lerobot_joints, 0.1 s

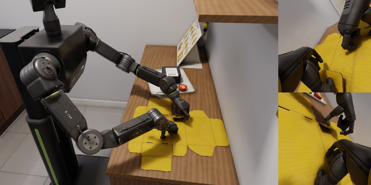R joints 35 21 -48 81 44 -55 -10, 553 -54 0, 2 0 -100, 69 73 2, 25, tips 13 13 90, 13 65 91, 5 36 62, -8 34 56, -18 33 50. L joints 44 21 -53 70 53 -41 -11, 619 48 30, 14 -13 -98, -72 66 -19, 29, tips 16 -10 91, 13 -68 91, 5 -36 62, -8 -34 56, -18 -33 50. Torso joints 754. Base. Camera 526 -858 801, -12 82 -56, 99 13 -2
{"right_j1.pos": 34.9, "right_j2.pos": 21.2, "right_j3.pos": -47.6, "right_j4.pos": 81.0, "right_j5.pos": 43.6, "right_j6.pos": -55.0, "right_j7.pos": -9.6, "right_grip.pos": 31, "right_thumb_x.pos": 13.0, "right_thumb_y.pos": 13.1, "right_thumb_z.pos": 90.3, "right_index_x.pos": 13.2, "right_index_y.pos": 65.4, "right_index_z.pos": 91.1, "right_middle_x.pos": 5.1, "right_middle_y.pos": 36.3, "right_middle_z.pos": 62.2, "right_ring_x.pos": -8.4, "right_ring_y.pos": 33.8, "right_ring_z.pos": 55.9, "right_little_x.pos": -18.2, "right_little_y.pos": 32.6, "right_little_z.pos": 49.8, "left_j1.pos": 43.6, "left_j2.pos": 20.6, "left_j3.pos": -52.5, "left_j4.pos": 70.0, "left_j5.pos": 53.1, "left_j6.pos": -40.9, "left_j7.pos": -11.2, "left_grip.pos": 36, "left_thumb_x.pos": 15.5, "left_thumb_y.pos": -10.2, "left_thumb_z.pos": 90.7, "left_index_x.pos": 13.0, "left_index_y.pos": -67.8, "left_index_z.pos": 91.3, "left_middle_x.pos": 5.1, "left_middle_y.pos": -36.5, "left_middle_z.pos": 62.2, "left_ring_x.pos": -8.3, "left_ring_y.pos": -34.0, "left_ring_z.pos": 55.8, "left_little_x.pos": -17.8, "left_little_y.pos": -32.9, "left_little_z.pos": 50.2, "t1.pos": 753.6, "forward.pos": 0.0, "left.pos": 0.0, "turn_left.pos": 0.0}

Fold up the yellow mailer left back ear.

{"right_j1.pos": 34.5, "right_j2.pos": 20.4, "right_j3.pos": -48.1, "right_j4.pos": 78.2, "right_j5.pos": 44.0, "right_j6.pos": -53.4, "right_j7.pos": -11.0, "right_grip.pos": 35, "right_thumb_x.pos": 14.9, "right_thumb_y.pos": 11.8, "right_thumb_z.pos": 92.3, "right_index_x.pos": 12.3, "right_index_y.pos": 67.9, "right_index_z.pos": 94.2, "right_middle_x.pos": 5.1, "right_middle_y.pos": 36.3, "right_middle_z.pos": 62.1, "right_ring_x.pos": -8.4, "right_ring_y.pos": 33.8, "right_ring_z.pos": 56.0, "right_little_x.pos": -17.9, "right_little_y.pos": 32.6, "right_little_z.pos": 50.2, "left_j1.pos": 43.3, "left_j2.pos": 18.2, "left_j3.pos": -53.2, "left_j4.pos": 65.5, "left_j5.pos": 53.4, "left_j6.pos": -38.2, "left_j7.pos": -13.3, "left_grip.pos": 37, "left_thumb_x.pos": 12.5, "left_thumb_y.pos": -9.2, "left_thumb_z.pos": 90.7, "left_index_x.pos": 12.5, "left_index_y.pos": -67.3, "left_index_z.pos": 91.3, "left_middle_x.pos": 5.1, "left_middle_y.pos": -36.5, "left_middle_z.pos": 62.3, "left_ring_x.pos": -8.4, "left_ring_y.pos": -34.0, "left_ring_z.pos": 55.8, "left_little_x.pos": -17.6, "left_little_y.pos": -32.9, "left_little_z.pos": 50.3, "t1.pos": 752.3, "forward.pos": 0.0, "left.pos": -0.1, "turn_left.pos": 0.0}
